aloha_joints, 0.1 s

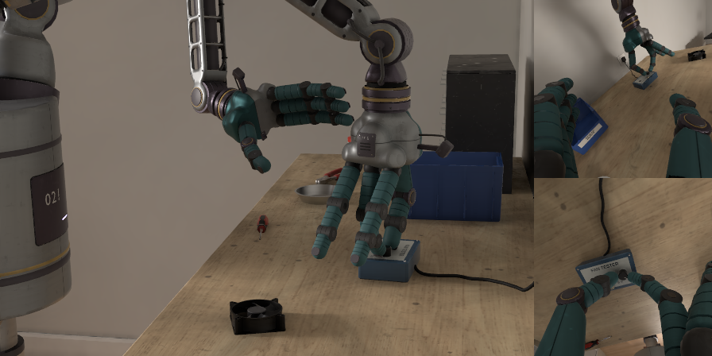R joints -29 75 -49 65 33 57 103, 847 -83 72, -1 0 -100, -38 -92 0, 19, tips 0 -25 232, 37 165 206, 0 22 235, -37 165 206. L joints 43 45 -3 126 -83 -71 57, 638 257 197, 76 -63 -14, -62 -65 -43, 202, tips 0 120 232, 37 -117 234, 0 -117 234, -37 -117 234. Torso joints 237. Camera 977 -1612 542, -21 95 -23, 98 21 -3
[0.743, 0.785, -0.049, 2.203, -1.454, -1.232, 0.997, 1.00, 0.000, 0.120, 0.232, 0.037, -0.117, 0.234, 0.000, -0.117, 0.234, -0.037, -0.117, 0.234, -0.505, 1.312, -0.849, 1.130, 0.572, 0.991, 1.792, 0.10, 0.000, -0.025, 0.232, 0.037, 0.165, 0.206, 0.000, 0.022, 0.235, -0.037, 0.165, 0.206, 0.237]

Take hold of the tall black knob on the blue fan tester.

[0.743, 0.786, -0.049, 2.202, -1.454, -1.232, 0.998, 1.00, 0.000, 0.120, 0.232, 0.037, -0.117, 0.234, 0.000, -0.117, 0.234, -0.037, -0.117, 0.234, -0.506, 1.312, -0.846, 1.138, 0.575, 0.977, 1.788, 0.01, 0.000, -0.017, 0.229, 0.037, 0.159, 0.211, 0.000, 0.008, 0.230, -0.037, 0.159, 0.211, 0.237]
